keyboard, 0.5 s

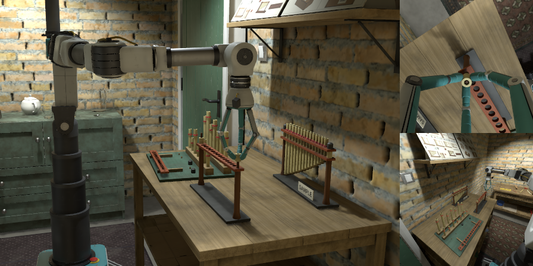R 116 325 1253, 0 100 2, -75 -1 66, 13, tips 0 -13 198, 12 7 198, -11 6 199. Base. Camera 1333, 0 20 98, 100 -1 0

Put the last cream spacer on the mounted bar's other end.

> f13 x13 index 1 -1 0 middle 1 1 -1
